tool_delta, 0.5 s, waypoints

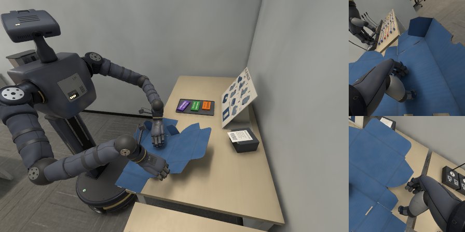R -115 603 400, -14 96 25, 96 20 -22, 52, tips 15 13 125, 20 80 125, 4 81 125, -12 81 122, -28 83 109. L -144 704 652, 5 100 -1, 10 1 99, 53, tips 18 -12 124, 21 -80 125, 4 -80 125, -12 -81 122, -27 -83 109. Base. Camera 721, -4 62 79, 100 6 0

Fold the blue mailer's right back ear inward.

R500501500500500500499t500500500m500500500r500500500l501500500 L499502515501499499497t495497501i501500500m500500500r500500500 B500500500
